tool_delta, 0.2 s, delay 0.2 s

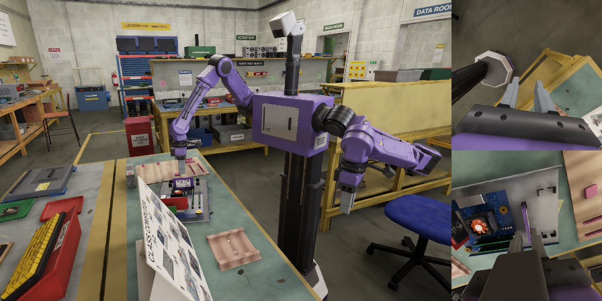R -215 487 1086, 0 100 -1, -11 1 99, 21. L 364 424 660, 0 100 0, -63 0 -78, 33. Base. Camera 599, -1 34 94, 100 2 0

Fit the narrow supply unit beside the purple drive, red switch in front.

R499499500 L500499500 B500500571
